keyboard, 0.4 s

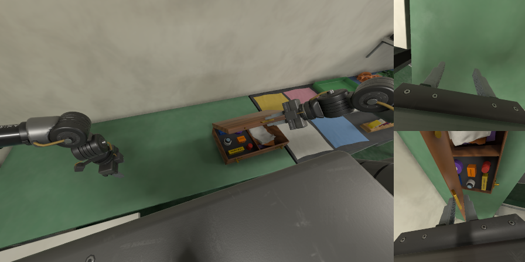R 326 461 370, -58 77 27, 25 48 -84, 19. L -345 589 198, 0 100 0, -28 0 96, 62. Base. Camera 710, 0 82 57, 100 0 0

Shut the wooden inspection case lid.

R> d9 f30 s26 i6 q1 j4 B 0 0 0.1
